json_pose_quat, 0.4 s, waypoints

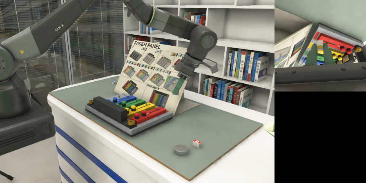R 597 -303 138, -20 35 -92, -86 -51 -1, 13. Base. Camera -120 -880 465, 62 70 -34, 75 -67 -1
{"arm": {"position": [0.597, -0.303, 0.138], "rotation": [0.104, -0.852, 0.482, 0.175], "gripper": 0.013}, "base": [0.000, 0.000, 0.000]}

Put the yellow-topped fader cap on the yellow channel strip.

{"arm": {"position": [0.552, -0.226, 0.136], "rotation": [0.026, -0.970, 0.126, 0.205], "gripper": 0.000}}
